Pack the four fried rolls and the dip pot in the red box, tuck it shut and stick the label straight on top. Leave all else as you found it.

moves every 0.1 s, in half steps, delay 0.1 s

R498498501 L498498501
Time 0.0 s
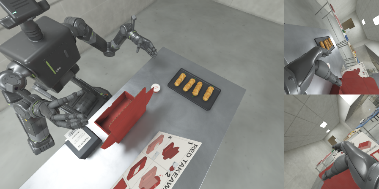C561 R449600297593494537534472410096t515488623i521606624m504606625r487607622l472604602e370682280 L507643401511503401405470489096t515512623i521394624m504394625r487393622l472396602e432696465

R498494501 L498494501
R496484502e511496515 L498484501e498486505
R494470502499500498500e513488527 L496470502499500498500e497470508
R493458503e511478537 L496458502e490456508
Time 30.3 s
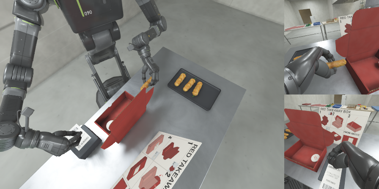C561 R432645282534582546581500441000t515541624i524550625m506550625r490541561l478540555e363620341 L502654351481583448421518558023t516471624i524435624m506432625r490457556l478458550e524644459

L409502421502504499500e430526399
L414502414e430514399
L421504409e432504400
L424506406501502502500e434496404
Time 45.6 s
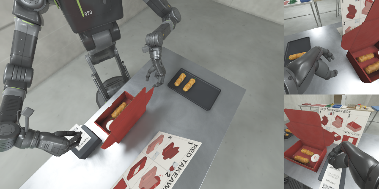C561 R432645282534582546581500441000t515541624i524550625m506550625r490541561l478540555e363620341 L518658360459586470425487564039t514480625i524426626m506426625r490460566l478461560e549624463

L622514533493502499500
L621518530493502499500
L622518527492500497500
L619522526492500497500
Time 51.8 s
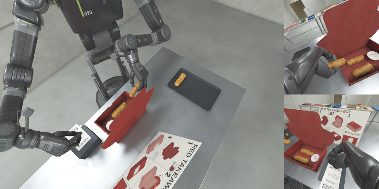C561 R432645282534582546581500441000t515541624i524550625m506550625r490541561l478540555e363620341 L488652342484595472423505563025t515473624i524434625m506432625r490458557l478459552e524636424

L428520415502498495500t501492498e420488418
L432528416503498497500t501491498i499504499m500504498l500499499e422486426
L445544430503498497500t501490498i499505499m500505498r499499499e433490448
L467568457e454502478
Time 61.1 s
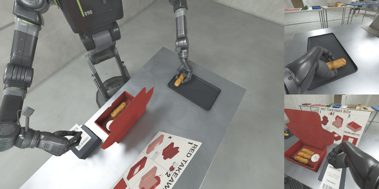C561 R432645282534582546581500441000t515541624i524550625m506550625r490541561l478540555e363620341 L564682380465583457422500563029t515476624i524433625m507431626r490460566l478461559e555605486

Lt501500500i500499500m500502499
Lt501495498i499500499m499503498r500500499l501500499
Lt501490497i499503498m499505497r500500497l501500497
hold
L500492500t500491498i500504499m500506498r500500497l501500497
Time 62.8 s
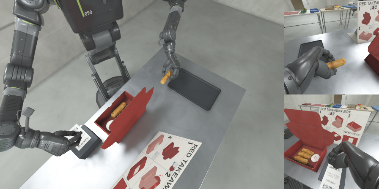C561 R432645282534582546581500441000t515541624i524550625m506550625r490541561l478540555e363620341 L532660368466584458422499562025t515474623i523435625m506433625r490458557l478459551e554613477

L393480456t500495500i500503500m500504499e461576423
L395482451i500502500e455572413
L395482446502500499500t500494499r500500501l501500501e448570402
L398484443e442562396
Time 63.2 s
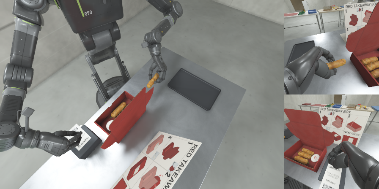C561 R432645282534582546581500441000t515541624i524550625m506550625r490541561l478540555e363620341 L511656359467584458422500562025t514474624i523435625m507434625r490458556l478458551e545627461

L402488437e436554392
L405492429e433542391
L412494424e431530392
L419498419502500499500e429520397
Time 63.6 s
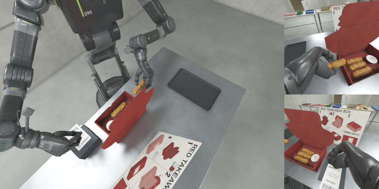C561 R432645282534582546581500441000t515541624i524550625m506550625r490541561l478540555e363620341 L493655346467585459422500562025t514474624i523435625m507434625r490458557l479458552e533636441

L427502413e429510402
L433508407t500493499e430500406
L441512405t501492498i500503499m500505498e433494413
L455530417t501491498r499499499l500500499e443494435
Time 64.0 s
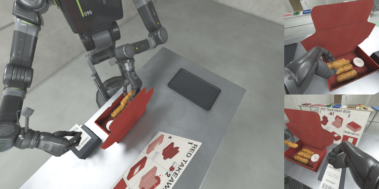C561 R432645282534582546581500441000t515541624i524550625m506550625r490541561l478540555e363620341 L479656329467586460422499562024t514474624i523435625m507434625r490458557l479458552e520637423

L476556443e458500468
L497574467t500490498i500504499m499506499e475506493
L507574486r500500499e486512508
L510560498e491512510
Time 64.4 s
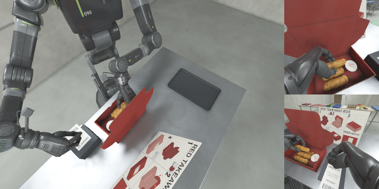C561 R432645282534582546581500441000t515541624i524550625m506550625r490541561l478540555e363620341 L474666318468586460422499562024t514473624i524435625m506434626r490457556l478458551e514637419

L507544501e493508509
L503528503t501494499i499502500m500504499e495504504
Lr500500501
Lm500504498l500500501
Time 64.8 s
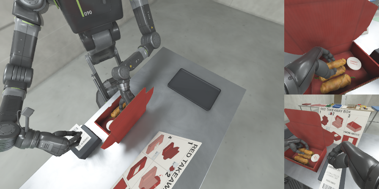C561 R432645282534582546581500441000t515541624i524550625m506550625r490541561l478540555e363620341 L475675317467585460422499562024t514474624i524435625m506434626r490457556l478458551e513638420

hold
hold
hold
hold
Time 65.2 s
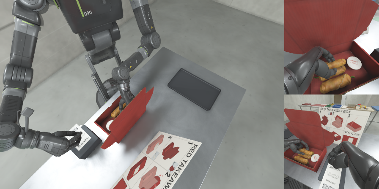C561 R432645282534582546581500441000t515541624i524550625m506550625r490541561l478540555e363620341 L475675317467585460422499562024t515474624i523435625m506434625r490457557l478458552e513638420

L503498503
L504496505
L504496505
hold
hold
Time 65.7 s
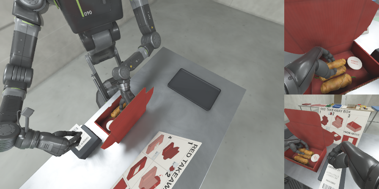C561 R432645282534582546581500441000t515541624i524550625m506550625r490541561l478540555e363620341 L476675318467585460422499562024t515474624i523435625m506434625r490457557l478458552e514638421

L501498502
Lt500494499m500503499
Lt500498500i500501500m500501500
Lt500501500i500499500m500499500
Lt500501500m500499500
Lt500502500i500498500m500498500
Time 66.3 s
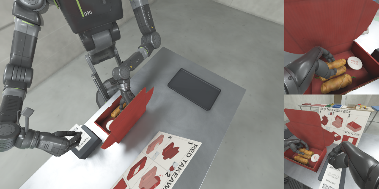C561 R432645282534582546581500441000t515541624i524550625m506550625r490541561l478540555e363620341 L476675318467585460422499562027t514476625i523434625m506433626r490457557l478458552e514638421

Lt500502500i500497500m500498500
Lt500505500i500494500m500495500r500500501l500500501
Li500493500m500495500r500500502
Lt501503500r500503504l501502503
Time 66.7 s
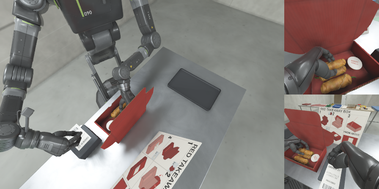C561 R432645282534582546581500441000t515541624i524550625m506550625r490541561l478540555e363620341 L476675318467585460422499562036t514480625i523429625m506428626r490457558l478458552e514638421

Lr500501504l501501503
Lr500500502l501503504
Lr500500502
Lm500500499r500500502l501501503
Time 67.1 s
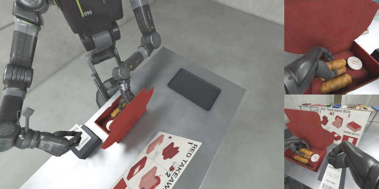C561 R432645282534582546581500441000t515541624i524550625m506550625r490541561l478540555e363620341 L476675318467585460422499562039t515481625i524426625m506426626r490458562l479461556e514638421

hold
L501496502r500500502
L501482502r500500502l500500501
L501464502
L495440509r500501501
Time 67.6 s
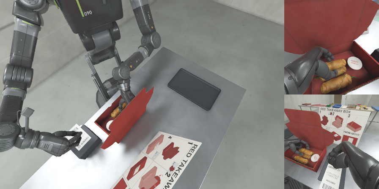C561 R432645282534582546581500441000t515541624i524550625m506550625r490541561l478540555e363620341 L476672318467585460422500562039t515481625i523426625m506427625r490459565l479461559e514638420

L486426514r500501501
L483430516
L486446512e502490484
L493468509t500499500
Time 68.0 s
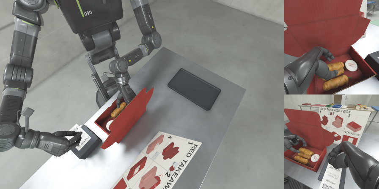C561 R432645282534582546581500441000t515541624i524550625m506550625r490541561l478540555e363620341 L473661319467585459422500562039t515481625i523426625m506427625r490460566l479461559e514637418

hold
L500496504
hold
hold
hold
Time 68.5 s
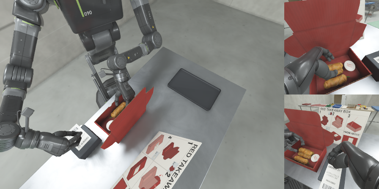C561 R432645282534582546581500441000t515541624i524550625m506550625r490541561l478540555e363620341 L473658320467585460422500562039t515480625i523426625m506427625r490460566l479461559e515636418

hold
B498495503
B494486510
B488475518
B484464526
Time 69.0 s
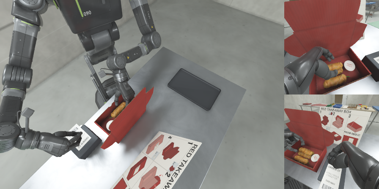C561 R432645281533582547582500443000t515541624i524550625m506550625r490541561l478540555e360620339 L471658321468585459420499560039t515480625i523426625m506427625r490460566l479461559e510636419

B480455532
B477447537
B476444539
B475440542
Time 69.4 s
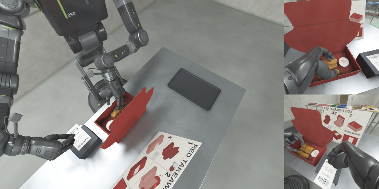C561 R422645278527582551588500453000t515541624i524550625m506550625r490541561l478540555e348620328 L457658321473585455414500551039t515480625i523426625m506427625r490460566l479461559e488636423

B475441542
B476443540
B478448536
B481455532
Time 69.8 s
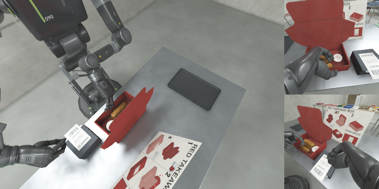C561 R416645273522582553592500462000t515541624i524550625m506550625r490541561l478540555e335620315 L446658320478586453409500542039t515480625i523426625m506427625r490460566l479461559e464636425

L506500504500500500500 B484464526
B489474519
B493485510
hold
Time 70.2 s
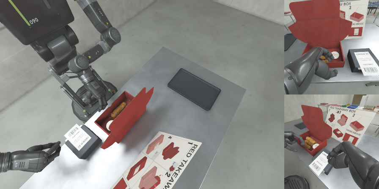C561 R412645271519582554594500467000t515541624i524550625m506550625r490541561l478540555e330620307 L440658320481586452407500536039t515480625i523426625m506427625r490460566l479461559e452636426

hold
hold
hold
hold
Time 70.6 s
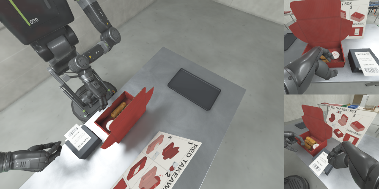C561 R413645272519582554595500467000t515541624i524550625m506550625r490541561l478540555e330620307 L441658320481585452407500536039t515480625i523426625m506427625r490460566l479461559e452636425

hold
hold
hold
hold
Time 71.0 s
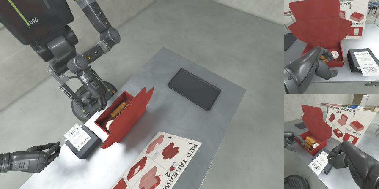C561 R413645271519582554594500467000t515541624i524550625m506550625r490541561l478540555e329620307 L440658320481586452407500536039t515480625i523426625m506427625r490460566l479461559e452636425

R511488506499502498500t500502499i499500500m500500499l501500500 L511492511500502500500t500495500i500505500m500504500
R525478507499504498500t500496500i500506501m500506500r500500502l501500502 L524486520498504501500
R548460510498508496500t500488500i500513501m500514500r500498503l501498503 L548478538498508501500i500505500m500504500
R566448514498512494500t500486500i500515500m500516500r500498504l500498503 L566472550498512501500t500495499
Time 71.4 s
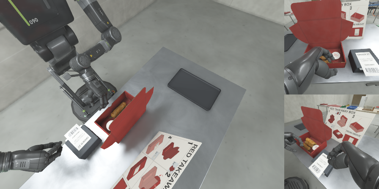C561 R417642272521582554594499465004t515537624i524556626m506556625r490541562l479540556e331620307 L444656323479585452408500539030t515475625i523431625m506430625r490460566l479461559e455636429

R580436514495514493500t500489500i500512499r500499503l500499503 L583468563498514501500t500499500i500501500e568476574
R585430512495514493500 L586466566496514502500e569468582
R586424508497516493500r500501501 L589468569496516502500e566462590
R586424508497516493500r500501501 L589470569496516502500e557458591
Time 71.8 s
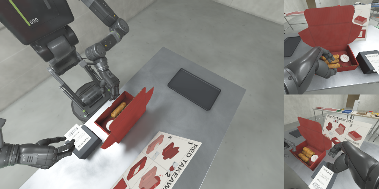C561 R433629273529582550590494457026t515526624i524567625m506567625r490540565l479539559e340618305 L460651335475584453412500547028t515474625i523432625m506431625r490460566l479461559e467630445

R585426506496516491500 L592476570496516502500e554452592
R588428509496514491500 L592478570497516503500
R589430511497516493500 L592480570497516503500
R590434519497516493500 L591484568496516502500
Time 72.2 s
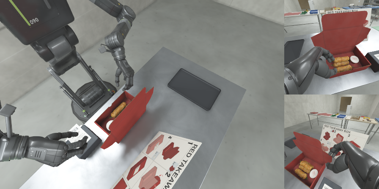C561 R450616274538581545585489448026t515526624i524567625m506567625r490540566l479539559e353614304 L477647348468583454417499556028t515474625i523432625m506431625r490460566l479461559e477621462

R590446529494516492500 L586488566498514501500
R589462541494514492500 L579490560498514501500
R579488549495512493500 L560492546498510501500
R565514551497508493500 L542496532498508501500
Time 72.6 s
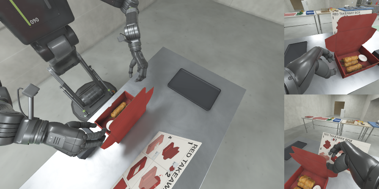C561 R468608281546580538579483441026t515526624i524567625m506567625r490540566l479539559e364611307 L492645359464582456423500563028t515474625i523432625m506431625r490460566l479461559e480612474

R547536550498504494500 L518496516
R534544546498502494500
R524540538
R518530527498500496500
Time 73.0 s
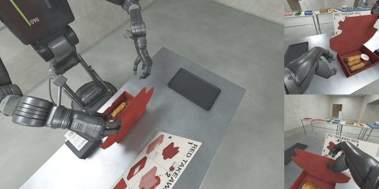C561 R476617290549579536577480439026t515526624i524567625m506567625r490540566l479539559e367617312 L495645361463582456424500565028t515474625i523432625m506431625r490460566l479461559e481610476

R510514513
R502506506
hold
hold
hold
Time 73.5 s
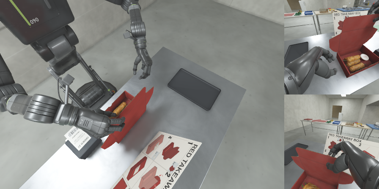C561 R477617291550579536577479440026t515526624i524567625m506567625r490540565l479539559e368618313 L495645361463582456424500565028t515474625i523432625m506431625r490460566l479461559e481611476

hold
L497500499
hold
Rr499499502
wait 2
R496504506497500497500t500504500i500497500m500496500r500500501
R494504507492500492500
